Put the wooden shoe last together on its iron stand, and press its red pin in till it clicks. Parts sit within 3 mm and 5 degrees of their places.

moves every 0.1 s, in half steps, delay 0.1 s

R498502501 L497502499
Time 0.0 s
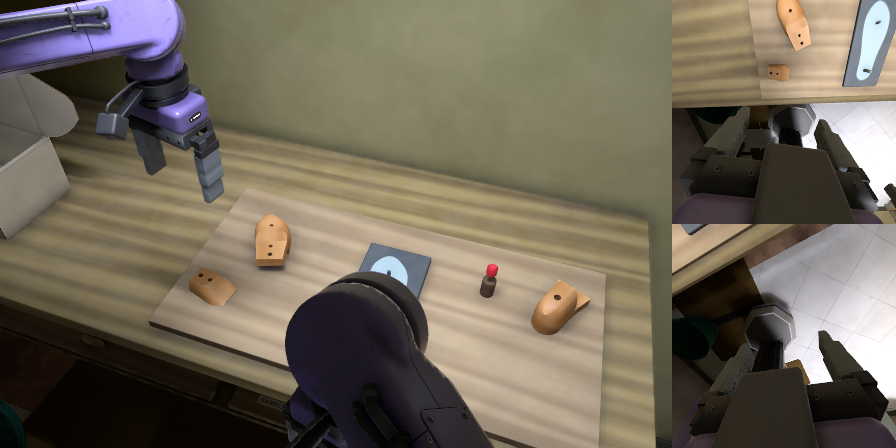C544 R506630305500600500583500445094e534581228 L452618397500600500583500445094e386561344

R497502502 B504500502
B515500506
L496504505 B530500512
B545501518
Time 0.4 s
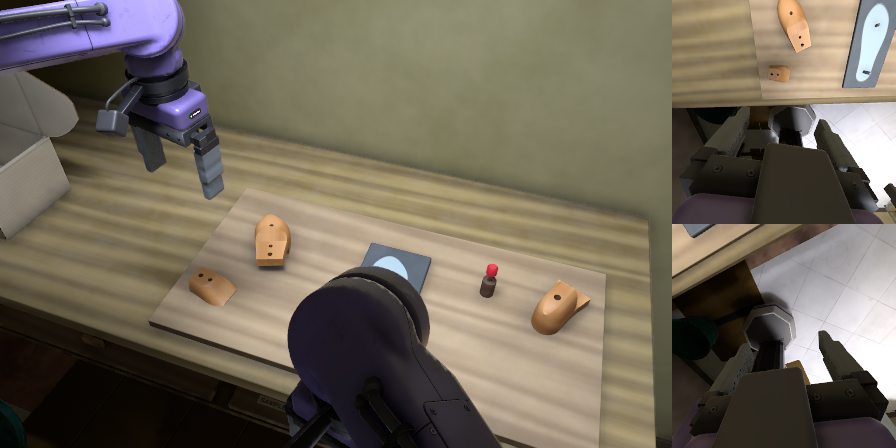C544 R508630310500600501584501446094e537581235 L453617401500600501584500446094e387561348

B555501523
R501504511 B562501525
L496504505 B563501525
B560502525
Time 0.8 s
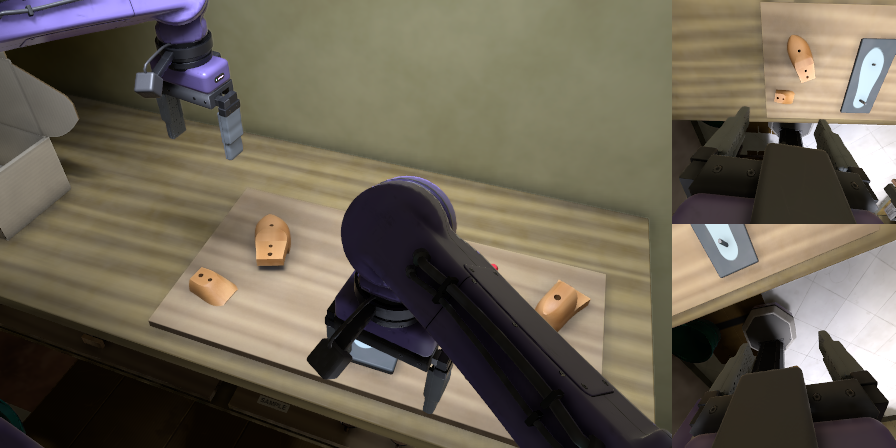C544 R516630334500600500587500451094e548581256 L456618422500600500587500451094e392561362

B552501523
B541501516
L496500495 B527500510
B513500505
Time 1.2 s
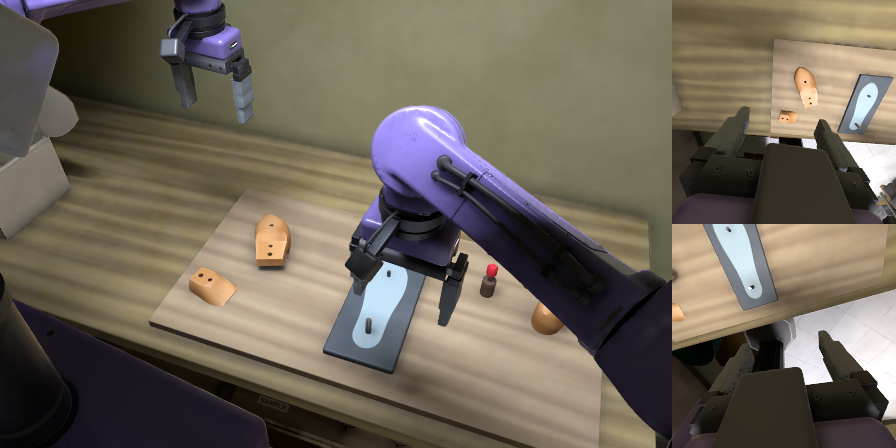C544 R522631358499600500590500456094e559581283 L457619442500600499590500456094e397561379

hold
hold
hold
hold
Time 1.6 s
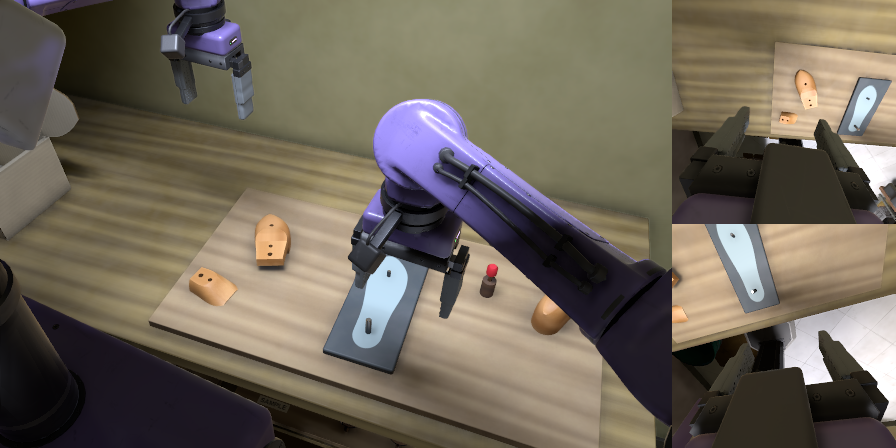C544 R522630358500600501590501457094e560581287 L457617442500600500590500456094e398561381

hold
hold
hold
L498500496
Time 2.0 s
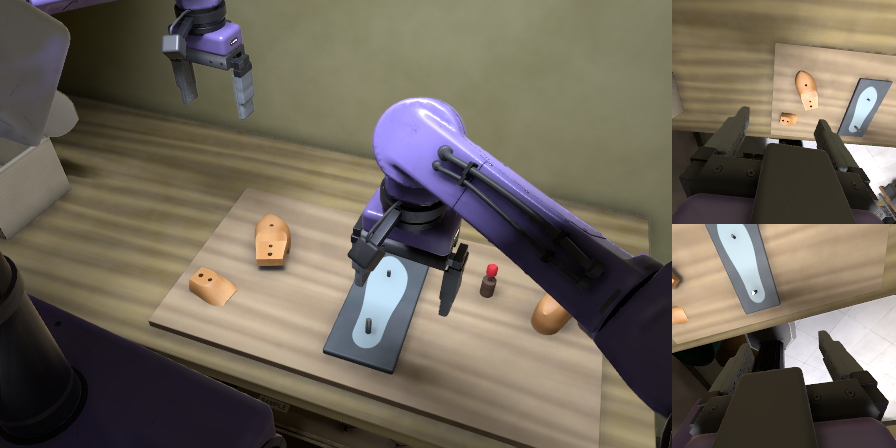C544 R522630359500600500590500457094e560581287 L456618443500600500590500457094e398561381

hold
hold
hold
hold
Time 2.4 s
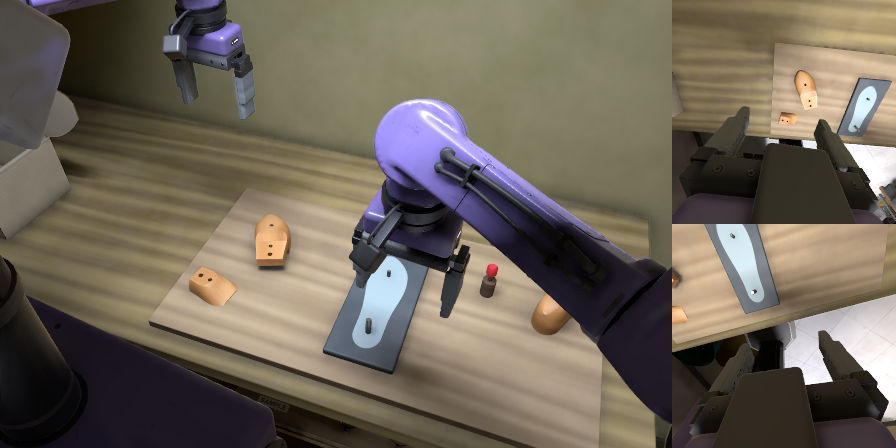C544 R523630359500600500590500457094e560581287 L457618443500600500590500456094e398561381

hold
R508492503500502500500 L501506493500498500500
R522486512500504500500 L505516487500494500500
R558488530500510500500 L517546469500484500500
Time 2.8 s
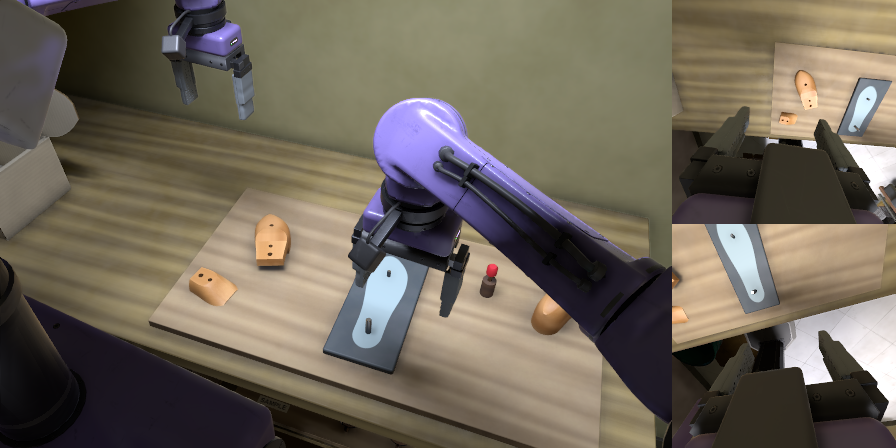C544 R523630359500600500590500456094e560581287 L457618442500600500590500457094e398561381

R593500548500516500480 L528578452500476500484
R628528564500520500500e525544503 L540616434500468500500
R651556572500524500500e529554514 L547642424500462500500
R663582576499526498500e531560524 L551656418500460500500
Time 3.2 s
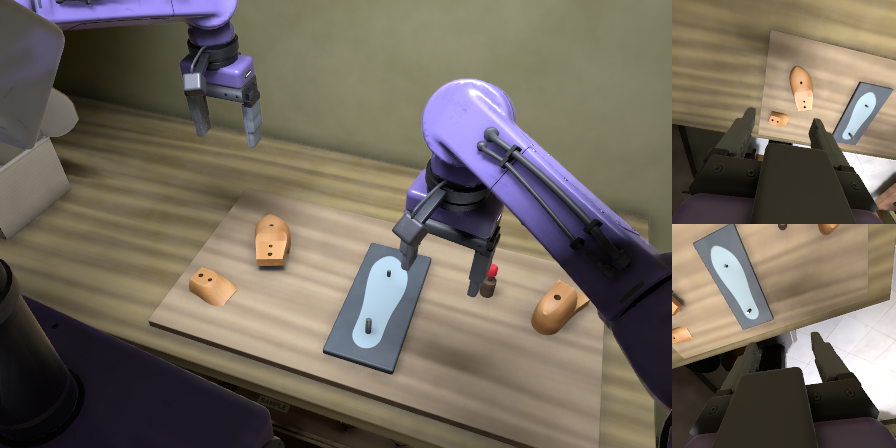C544 R537630366499600500586501449074e561582288 L461630435500600500595500469078e400559378

R668600576499526498500e529562533 L548660417500458500500
R668608576501526497500 L544654419499460498500
R664610577501526497500 L539642426499464498500
R658606573501526497500 L528610443499474498500
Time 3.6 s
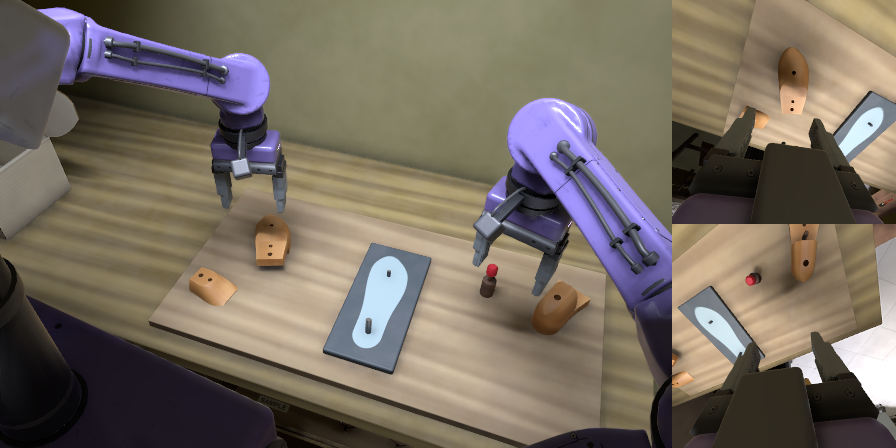C544 R567647380498600499577501436074e565591298 L471658420499600500600501493078e413561375

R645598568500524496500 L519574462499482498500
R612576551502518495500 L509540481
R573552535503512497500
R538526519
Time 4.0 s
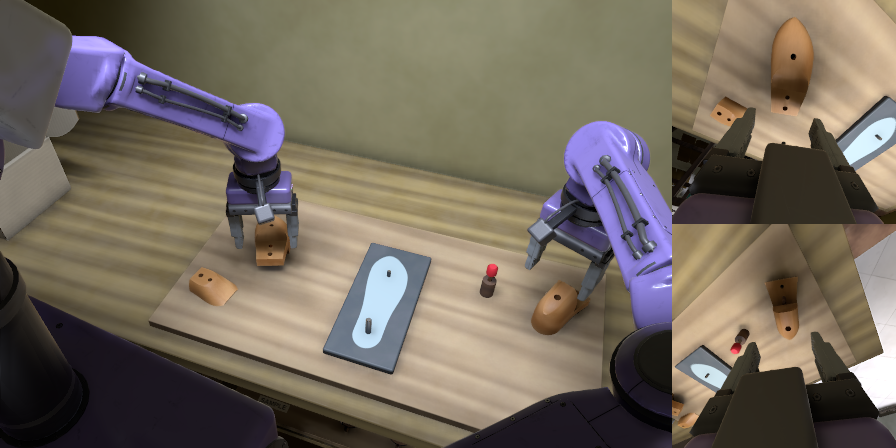C544 R586660389499600499570500428074e564597309 L474667416500600500600500501078e418563374

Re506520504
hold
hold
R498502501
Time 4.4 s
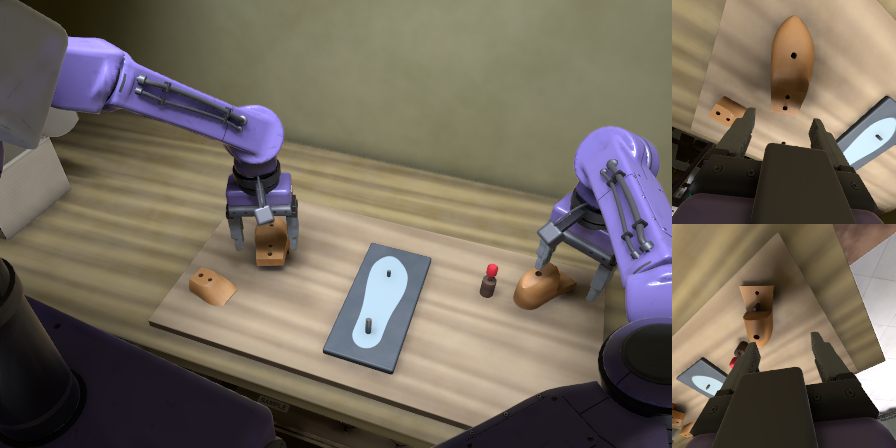C544 R589661390500600500569500427074e564598310 L473667415500600500600500501078e418563374

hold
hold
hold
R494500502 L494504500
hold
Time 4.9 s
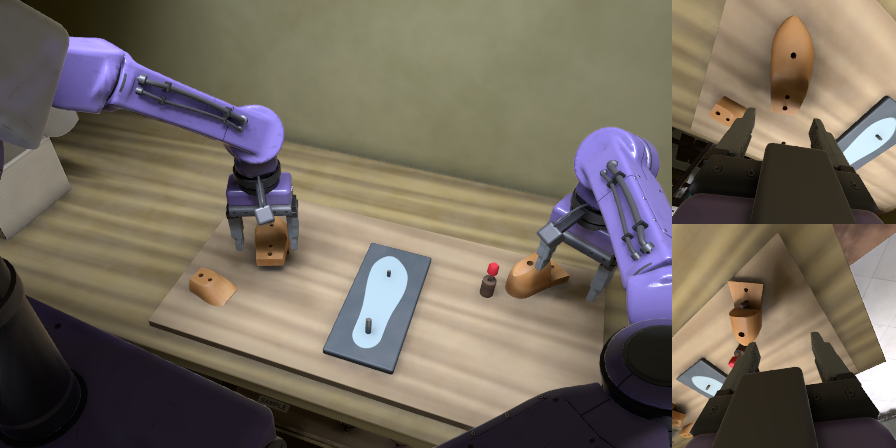C544 R589661390500600500569500427074e564598310 L473667415500600500600500501078e418563374

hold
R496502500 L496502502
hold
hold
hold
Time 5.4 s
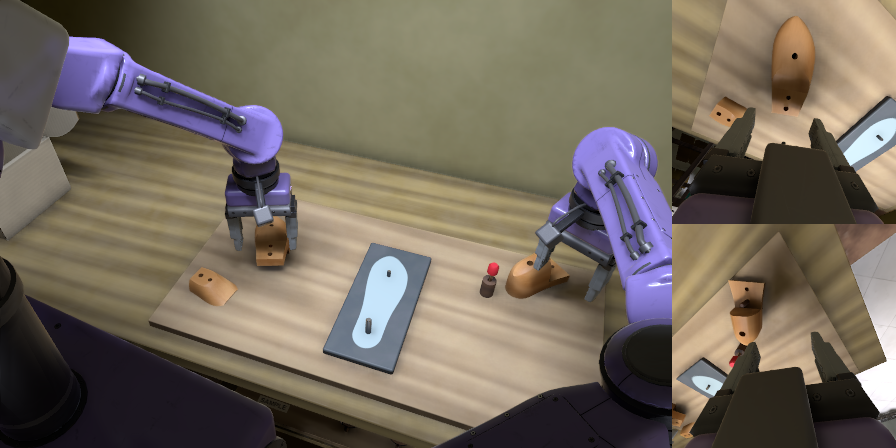C544 R588662390500600500569500427074e564598310 L473667416500600500600500501078e418563374

R495492509500504500500 L500510500
R490484524500510500500 L500522500502500499500
R482486551499524498500 L501544502
R473498576499536498500 L501560502
R470530586499540498500 L499560503
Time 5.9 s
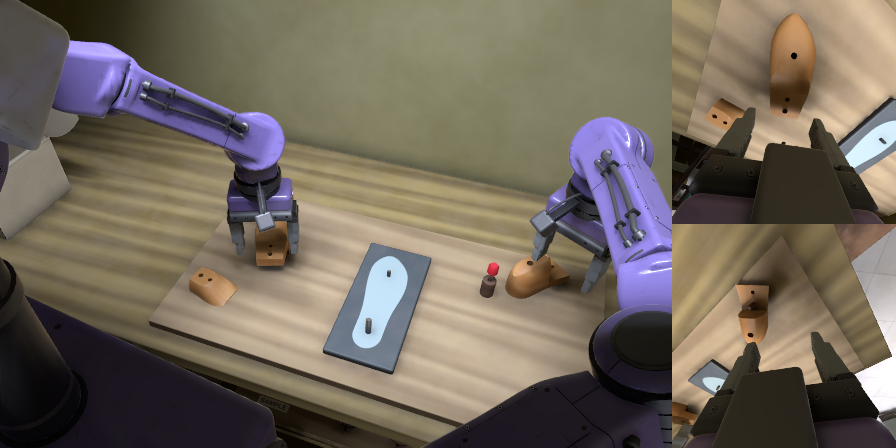C544 R586660395500600500561500421074e561597316 L474672415500600500600500501078e420565376

R474560578500536500500 L499550503
R483588553500524500500e485554552 L498530501
R492598527
R496586510
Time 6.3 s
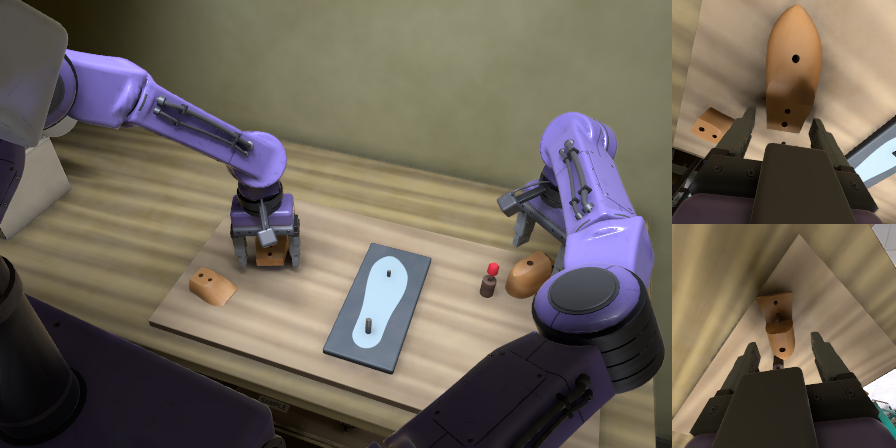C544 R583670406500600499548499412074e556603328 L474678416500600500600500501078e422568377

R497562503
R496534502
hold
hold
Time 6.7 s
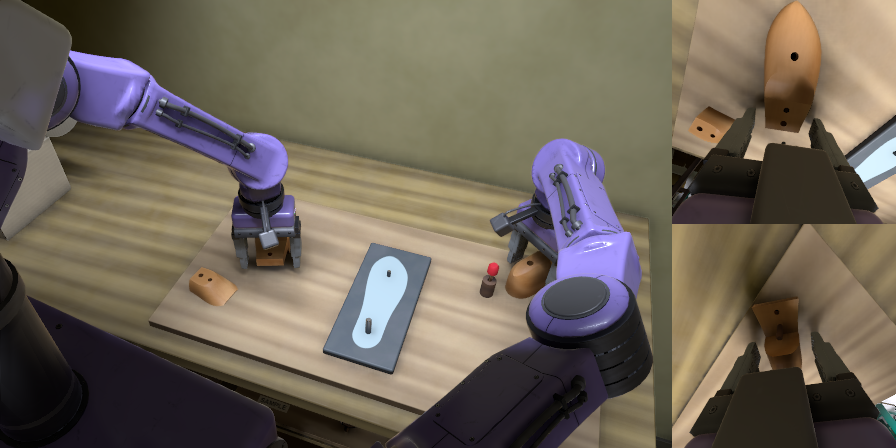C544 R583678406500600499547499412074e557606329 L474678415500600500600500501078e422568377

R499502498500500500460 L496502502500500500460
R499502498500500500460 L498502501500500500460
R499502498500500500460 L498502501500500500460
R497502499500500500460 L498502501500500500460
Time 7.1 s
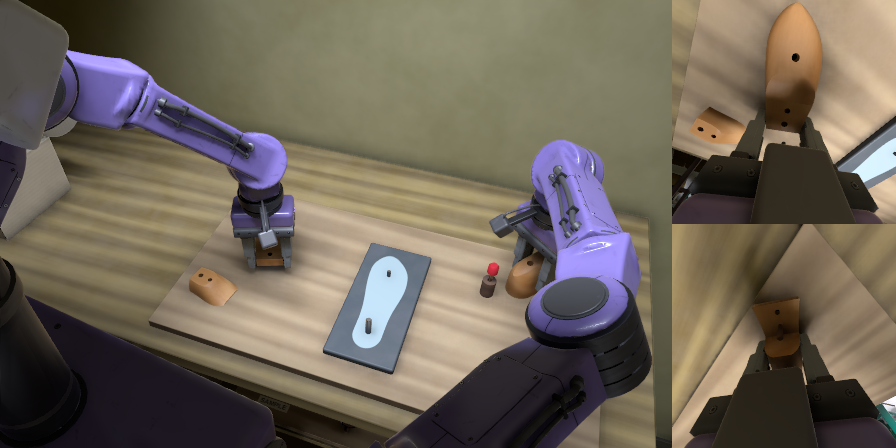C544 R583678406500600500547500412044e557606329 L474678416500600500600500501049e422568377

R498502501500500500490 L498502501500500500490
R498500501500500500490 L498502501500500500490
R498500501500500500490 L498502501500500500490
hold
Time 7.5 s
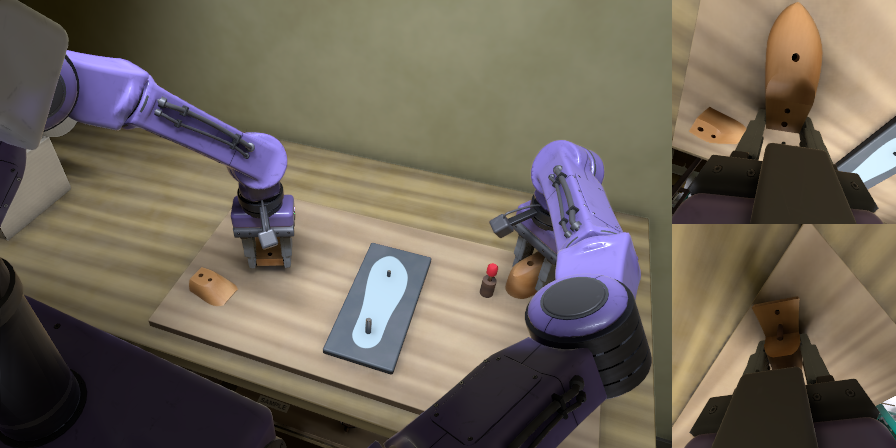C544 R583678406500600500547500412044e557606329 L474678416500600500600500501049e422568377

hold
hold
hold
hold
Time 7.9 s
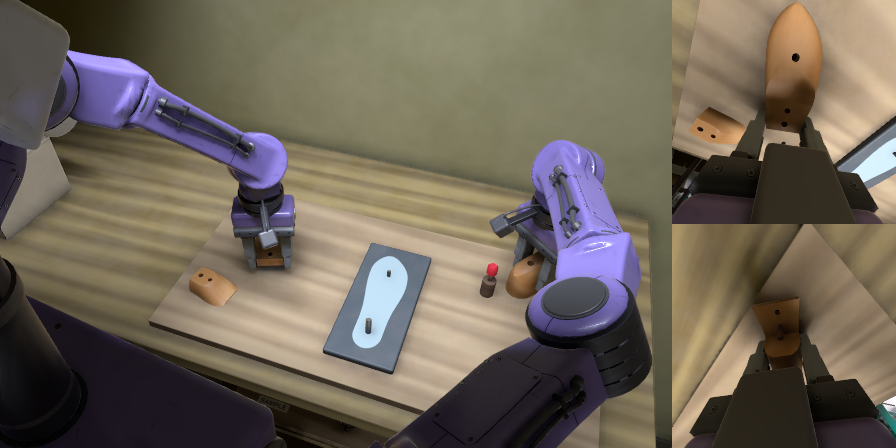C544 R583678406500600500547500412044e557606329 L474678416500600500600500501049e422568377

R496492500 L497494499
R496478500 L497480497500504500500
R496446500 L497450486500516500500
R493414499 L496418474502532499500
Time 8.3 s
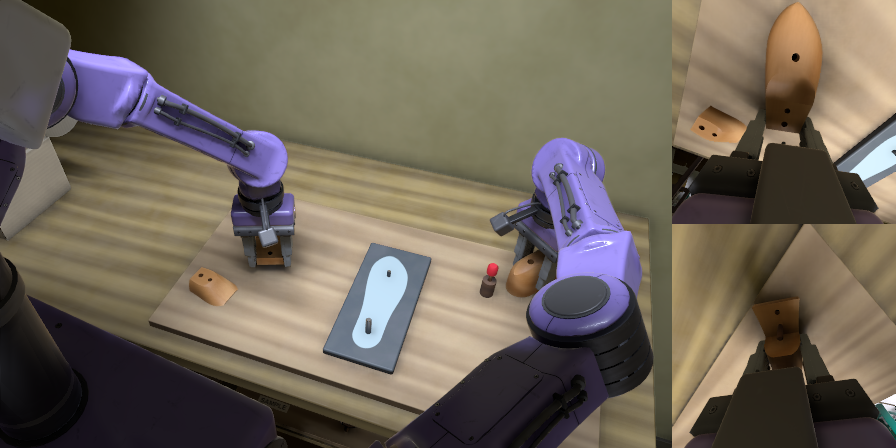C544 R583677406500600499547499412044e557606328 L474677415500600500600500500049e422567377

R478390494500494500500e505460474 L494394459502550499500
R457386485500486500500 L494388453502558499500
R421410472500476500500 L494410459501550502500e457466470
R389442461500466500500 L496440474501534502500
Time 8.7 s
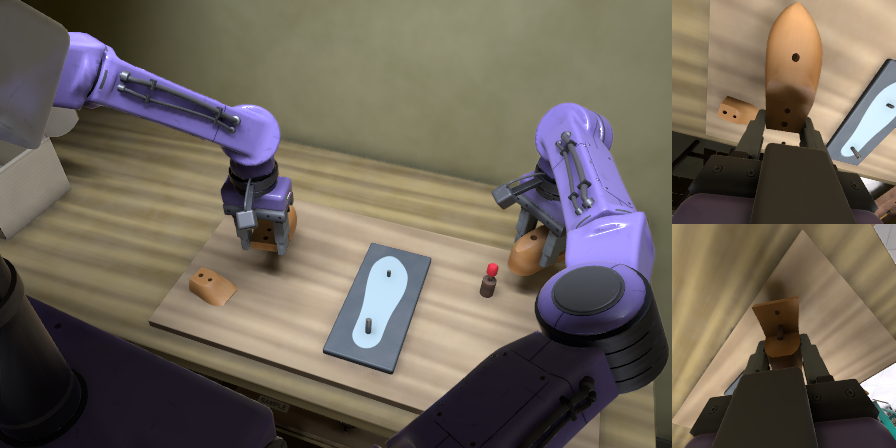C544 R580661405500600500551500414044e556599326 L473661409501600501597499476049e414560372

R362474455500456500500 L497470486
R349490450500452500500e523476434 L497486497500508500500
R342498448498450501500e518484445 L497496499
R339500445498450501500e516490455
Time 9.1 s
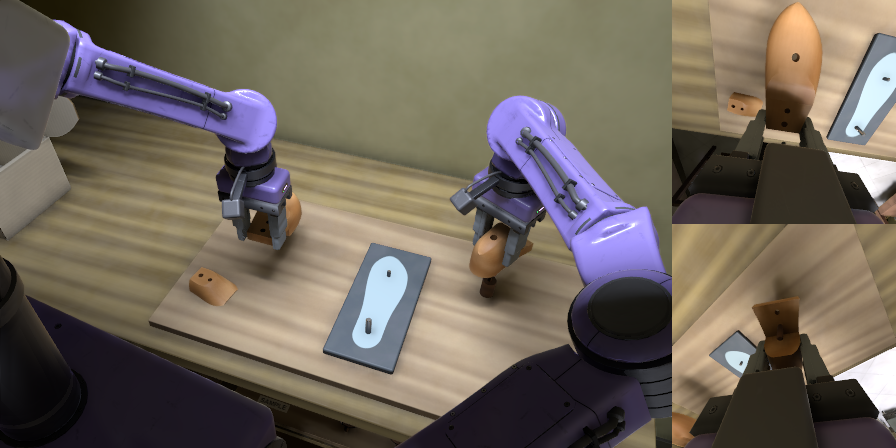C544 R559655398501600501569500427044e559591317 L473655407500600501594500465049e409557370

R337500446498450501500e510490468
R340506447498450501500
R350522451498452501500
R367540455498456501500
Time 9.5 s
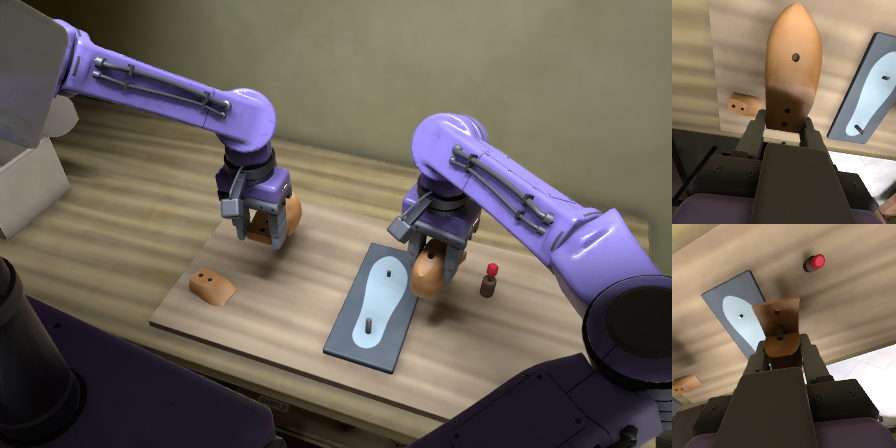C544 R535655390501600500586499448044e559588313 L473655407500600501594500465049e409557370

R399548466501468502500
R433546478501480502500
R465532488501490502500
hold
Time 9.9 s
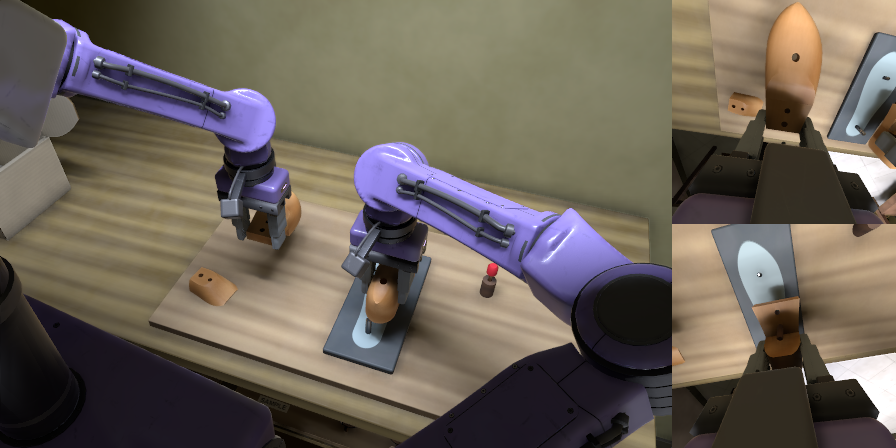C544 R519663384501600500593499464044e558588315 L473655407500600501594500465049e409557370

R493506499
Re514514486
hold
hold
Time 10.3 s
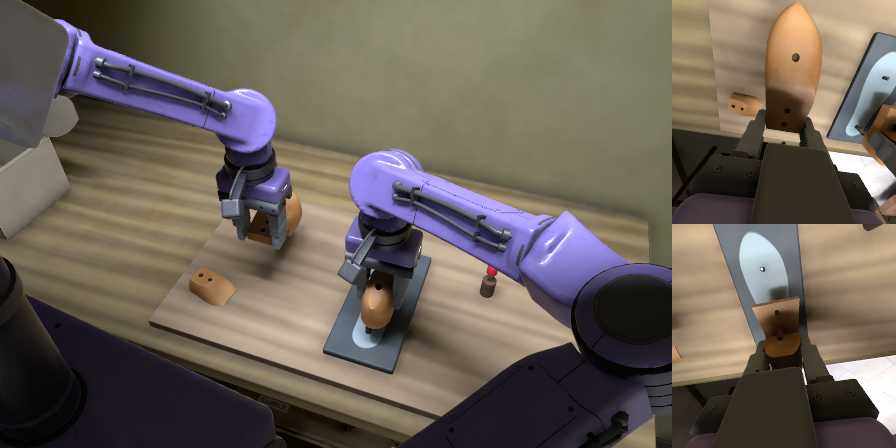C544 R518663384500600500594500465044e558589316 L473655407500600501594500465049e409557370

hold
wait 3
R499502503
hold
hold
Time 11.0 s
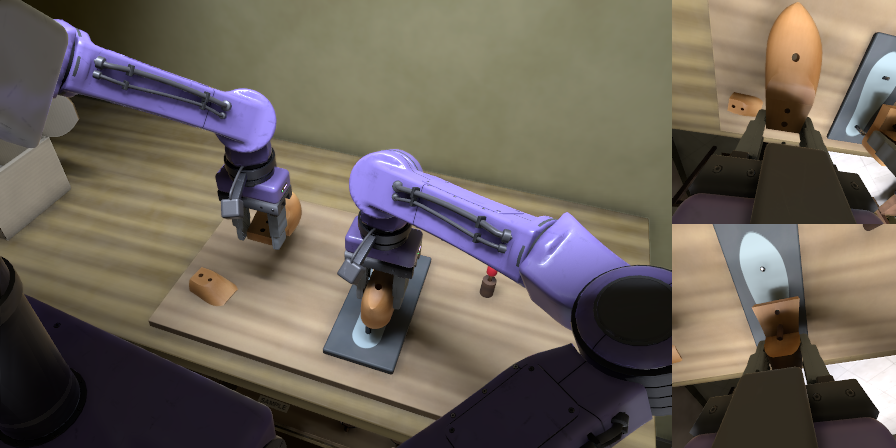C544 R519663384500600500594500465044e558589316 L473655407500600501594500465049e409557370

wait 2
R493500499
R486502497
R481504497
R480506498
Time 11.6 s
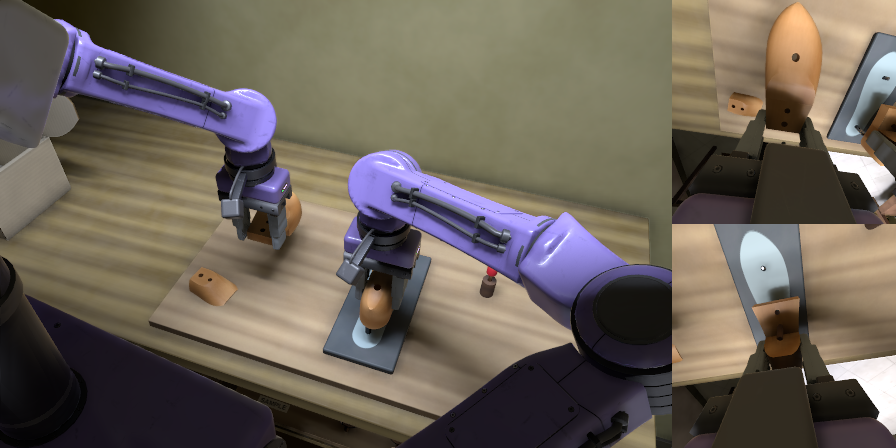C544 R518664384500600500594500465044e558589316 L473655407500600501594500465049e409557370

R484510498
R489516500
R496520500
R498522501
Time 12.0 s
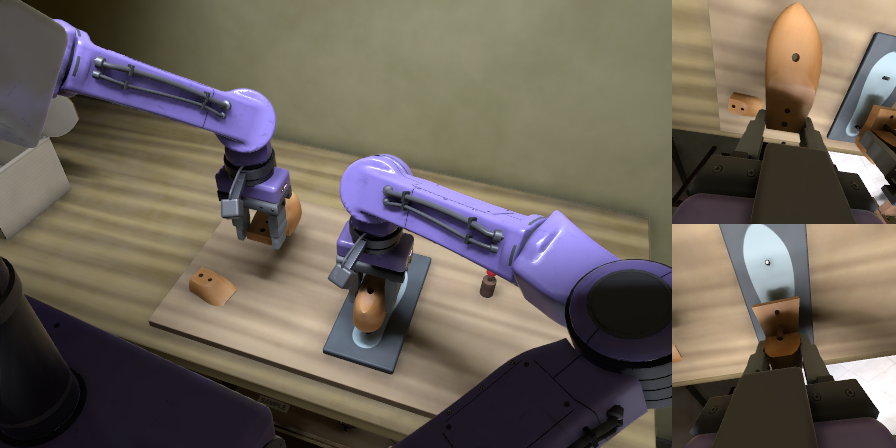C544 R516665384500600500594500465044e557589317 L473655407500600501594500465049e409557370

R498526501
R498532501
R498536501e515526494
R498538501
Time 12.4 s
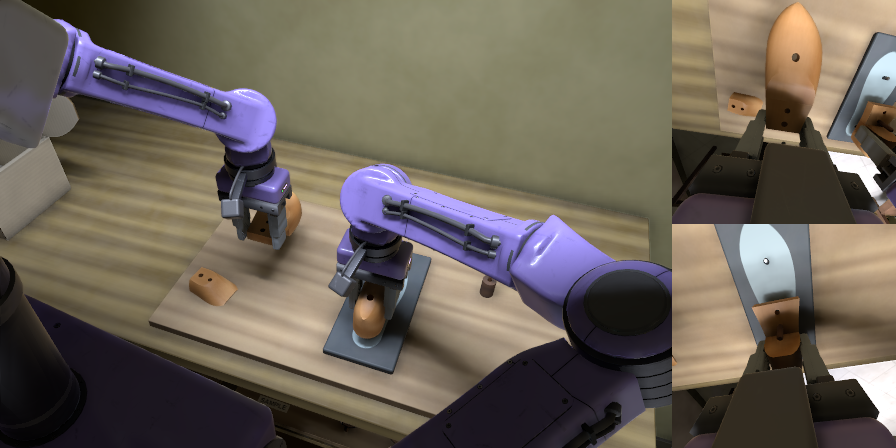C544 R516669384500600500594500465044e558590318 L473655407500600501594500465049e409557370

R498534501
R498528501
R498518501
hold
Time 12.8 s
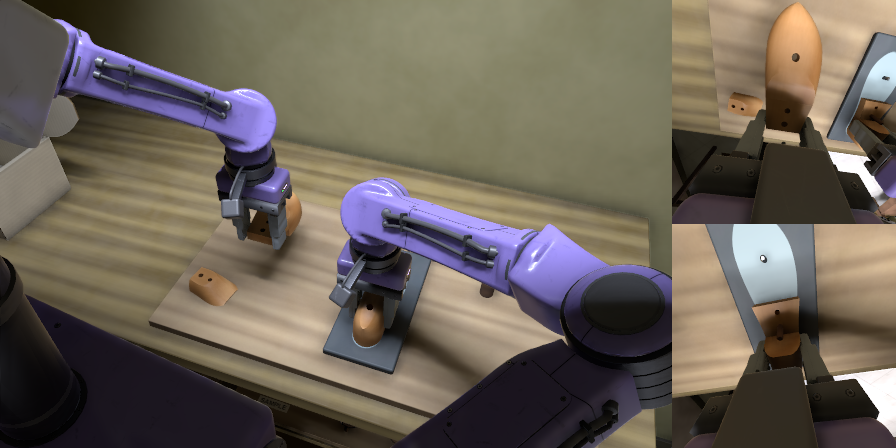C544 R516675384500600500594500465044e558593319 L473655407500600501594500465049e409557370

R498504501
hold
hold
R498504501500500500530
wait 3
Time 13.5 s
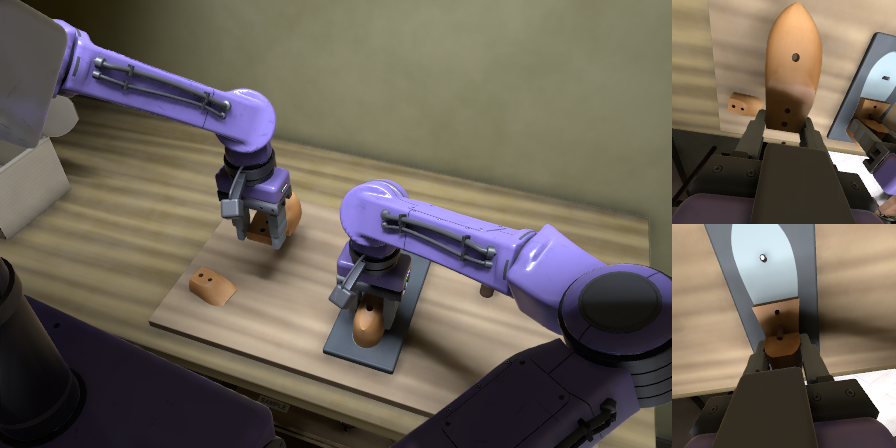C544 R516675384501600500594499465044e558593320 L473655407500600501594500465049e409557370

hold
hold
R498494501
R498482501
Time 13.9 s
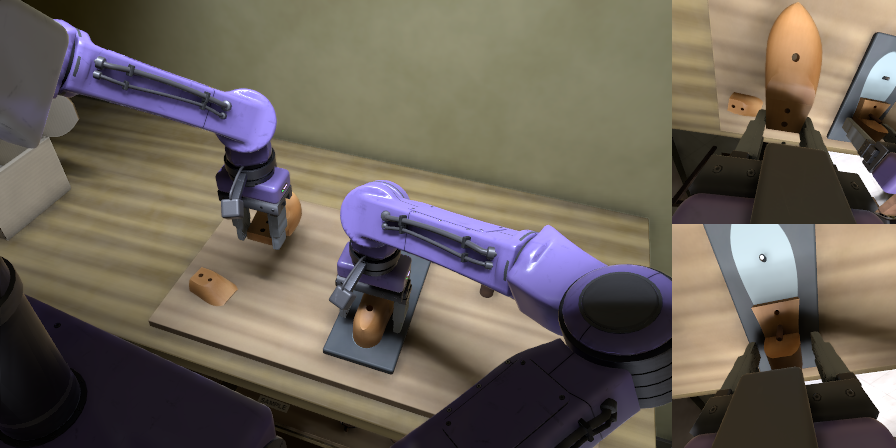C544 R516675384500600500594500465074e558593320 L473655407500600501594500465049e409557370

R499458503
R501426502e507478465
R516414508500500500468e509478459 L500502500
R542424517e516490459 L504502498
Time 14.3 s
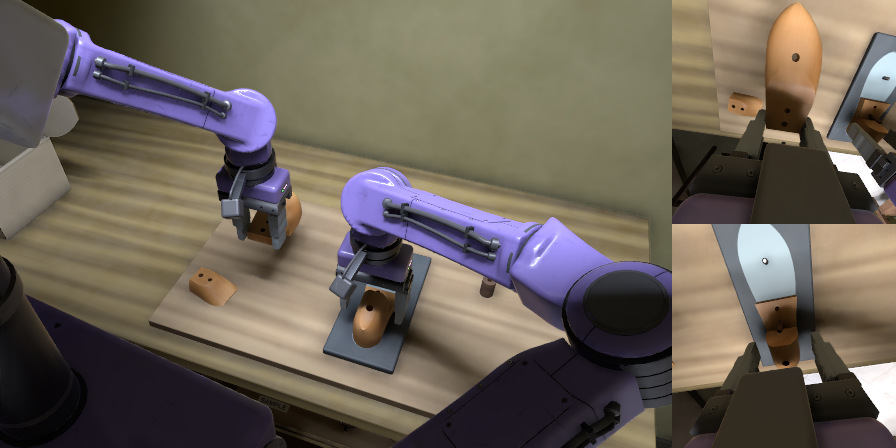C544 R516666384500600501594500465074e558589317 L473655407500600501594500465049e409557370

R579450530e522508463 L524502490
R618476544e526526470 L553502480
R648492554e528538478 L588502468
R665500560 L618502456e586540495
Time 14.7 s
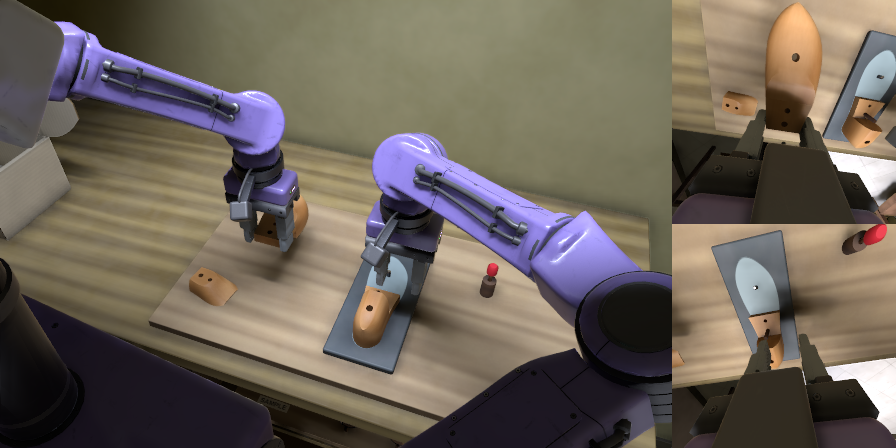C544 R528660389500600500594500465042e559590314 L478655405500600501594500465049e411558370

R667502559 L638502447e593556509
R659502556 L647502442e591572527
R630502548 L643508443e591586536
R592502535 L632520448e591598536
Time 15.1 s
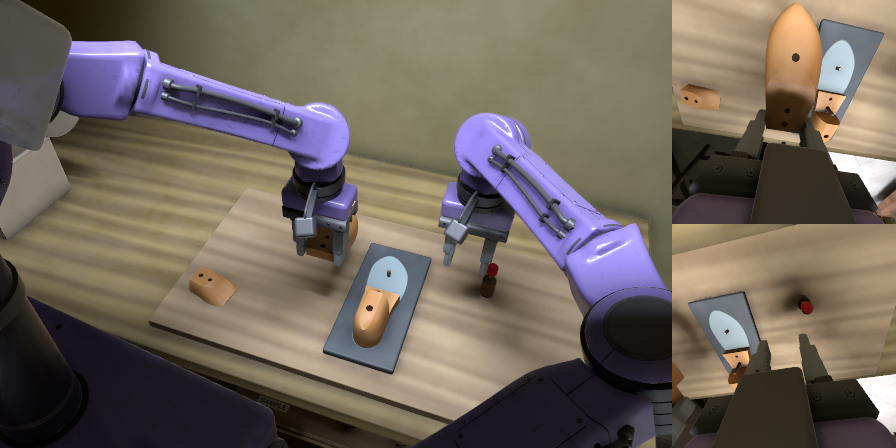C544 R554659397499600500594501465042e561595315 L500655397499600501593501465049e423564371

R554502521 L606530458e583598528
L573536472e565586521
L541532483e546562511
R499500503
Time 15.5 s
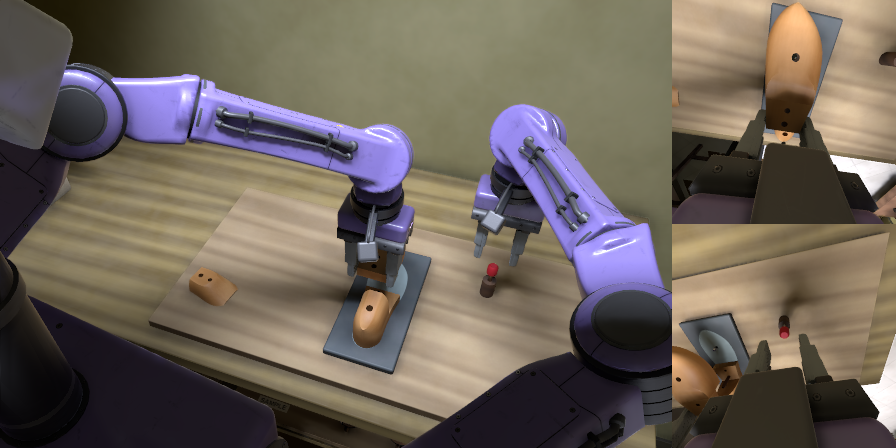C544 R564660401500600500594500465042e560597318 L517659390499600501594501465049e434578378

hold
hold
hold
hold
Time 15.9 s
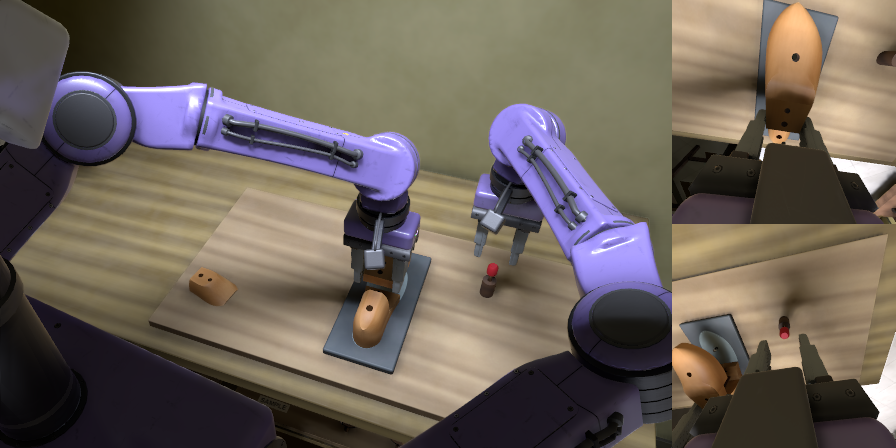C544 R564660401500600500594500465042e560597319 L518661390500600501594500465049e435581379

L496508500
L495512498502500499500e514518498
L492518497e514522503
L494520496e513524505
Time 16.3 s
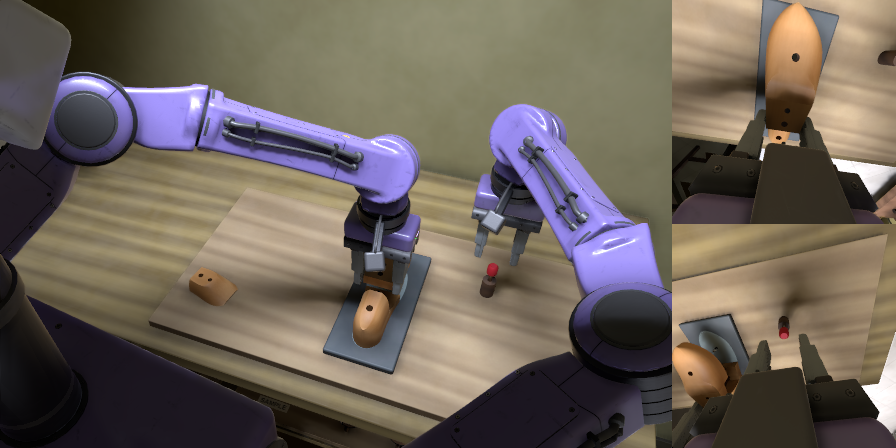C544 R564660401500600500594500465042e560597319 L518662390500600501594500465049e435581380

L495522498
L495522498
L495522498
L495524498
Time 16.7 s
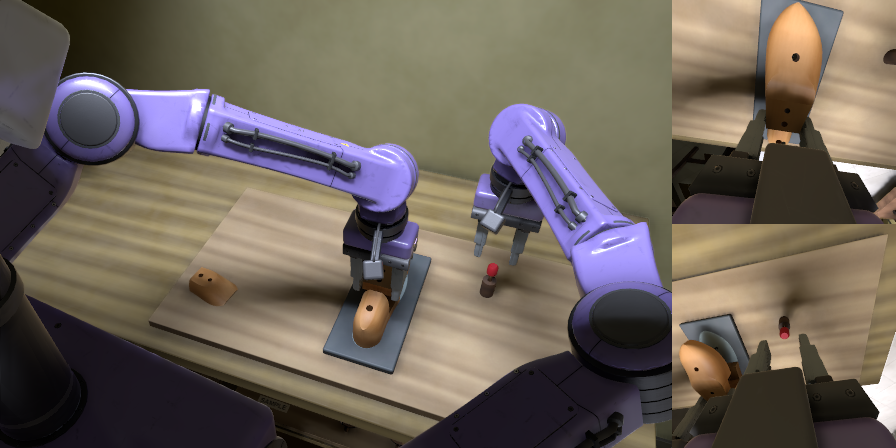C544 R564660401500600500594500465042e560597319 L518666389500600501594500465049e435583382

L496528500
L496532500
L496534502
L496536502e520534502
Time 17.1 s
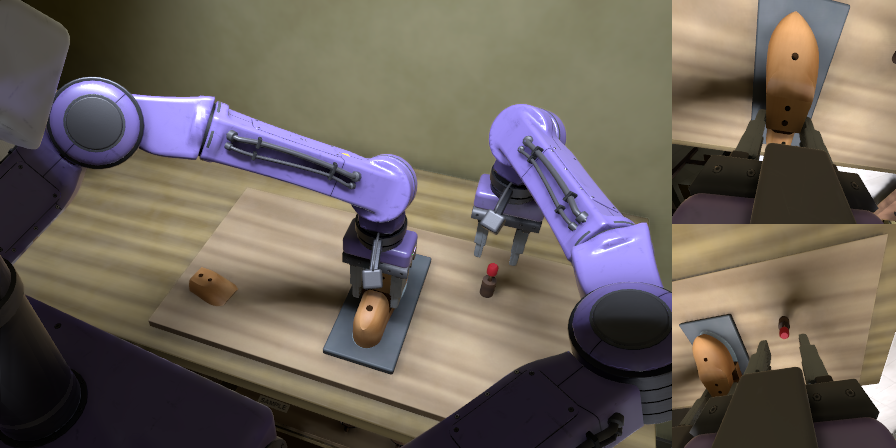C544 R564660401500600500594500465042e560597319 L517669389500600502594500465049e436584382

L496540502e520538507
L496544502e519542509
L496542502
L496538502
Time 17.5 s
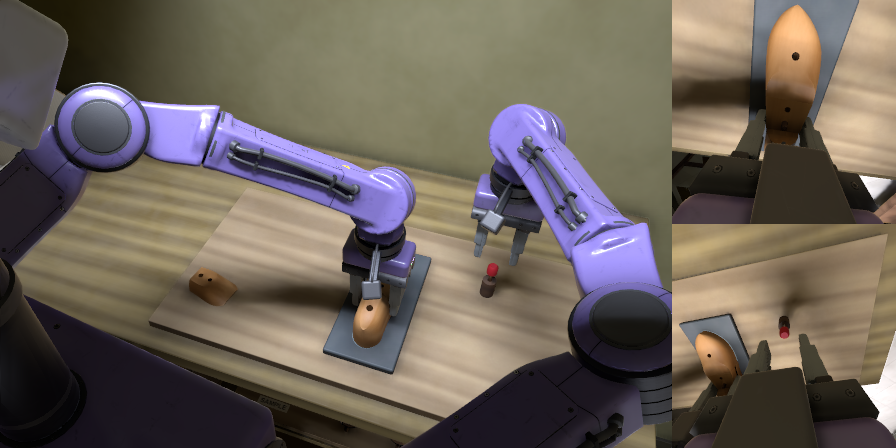C544 R564660401500600500594500465042e560597319 L517675389501600502594500465049e437588384

hold
hold
L496514502
L496504502
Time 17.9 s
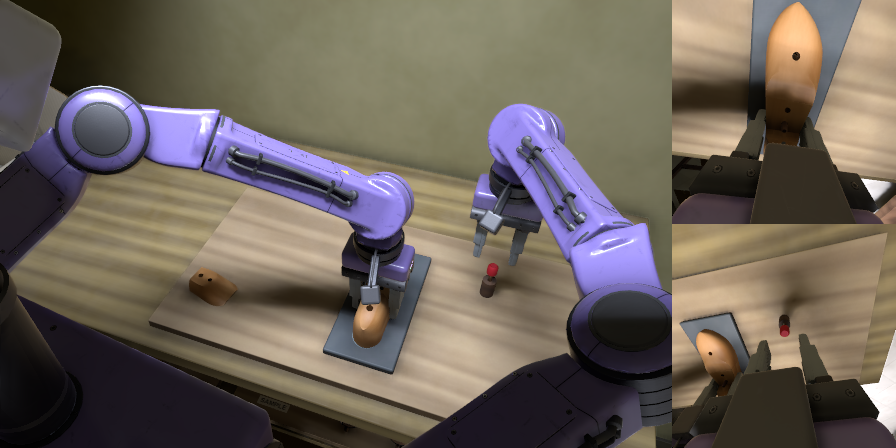C544 R564659401501600500594500465042e560597319 L517675389501600503594500465049e437589384

L496500502
hold
hold
hold
L496502502500500500530
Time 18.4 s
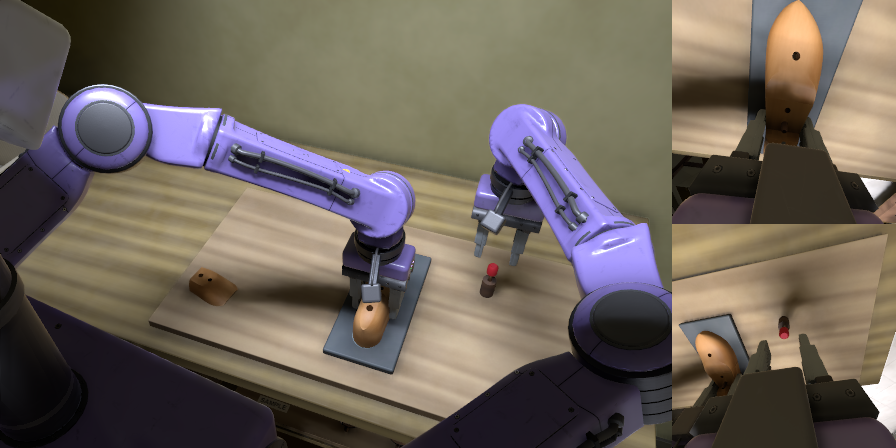C544 R564660401500600500594500465042e560597319 L517675389501600502594500465049e436589384

hold
hold
hold
L496496500
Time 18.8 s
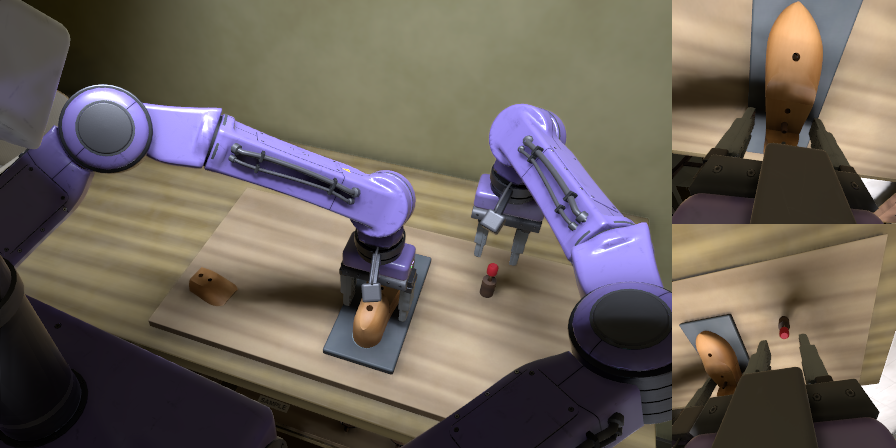C544 R564660401500600500594500465042e560597319 L517675389501600502594500465079e437589384

L496484502
L496458502
L494426502
L480410504500510500500e484470492
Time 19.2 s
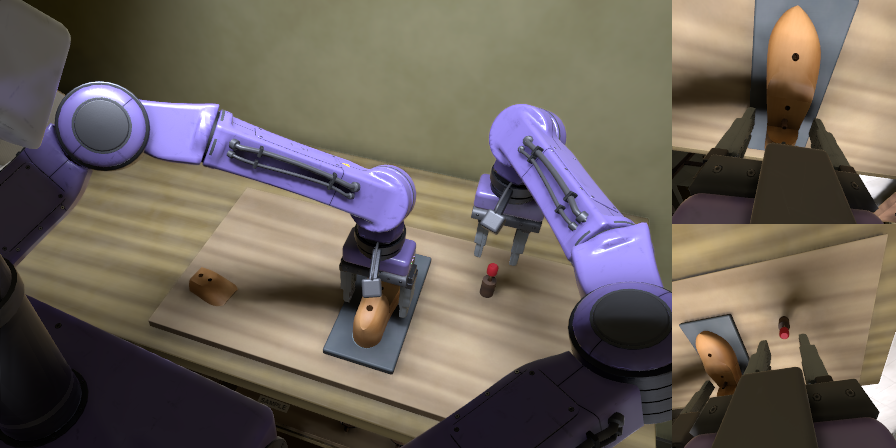C544 R564660401500600500594500465042e560597319 L517670389501600502594500465079e435586384

L456416509500528500500
L420440520500552500497
L381468532499578503500
L350494540499598503500e381486569
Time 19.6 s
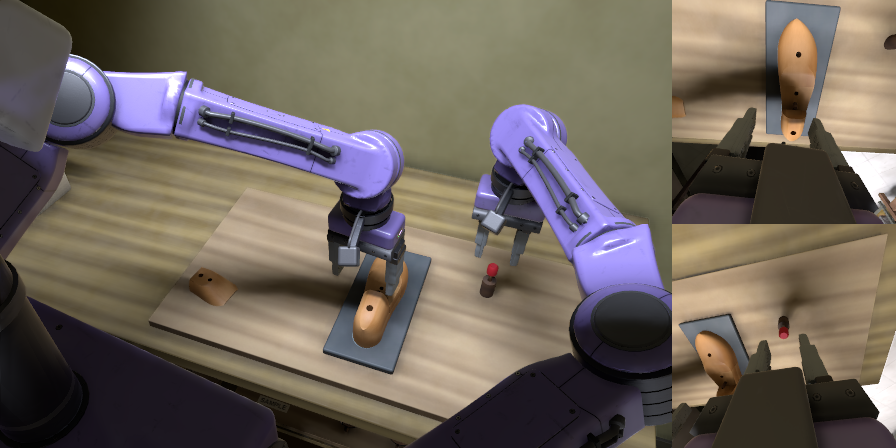C544 R564660401500600500594500465042e560598319 L508659391501600502584500445076e424579388

L334512543499610503500e365506575
L326524546499614503500e356526575
L326534544499616503500e351540564
L324538545499618503500e348552552
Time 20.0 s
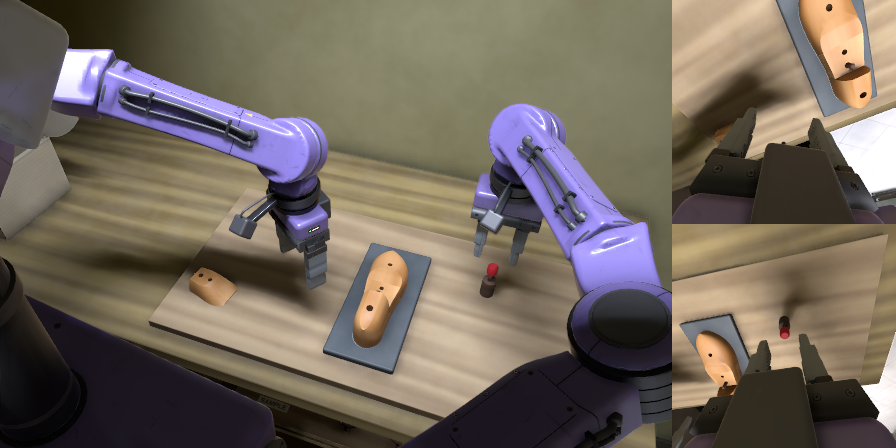C544 R564660401500600500594500465042e560598319 L486660397501600501545500411076e405579398

L326542544499618503500e347562537
L329540542501614502500e351568521
L337540541501608502500e359570504
L365534534501590502500e387558493
